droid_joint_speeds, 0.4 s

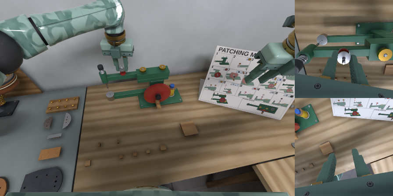R joints 99 73 -80 121 127 -114 85, 422 -342 324, 21 0 -98, 0 -100 0, 35. L joints 96 18 -90 69 126 -110 82, 565 108 253, 1 0 -100, -7 -100 0, 26. Torso joints 374. Base. Head 0 52. Camera 129 0 603, 61 0 -79, 0 -100 0

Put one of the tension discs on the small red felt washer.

[0.00, 0.00, 0.00, 0.00, 0.00, 0.00, 0.00, 0.69, -0.04, 0.00, 0.00, 0.01, -0.05, 0.04, -0.02, 1.00, 0.000, 0.000, 0.000, 0.000, 0.00, 0.00]
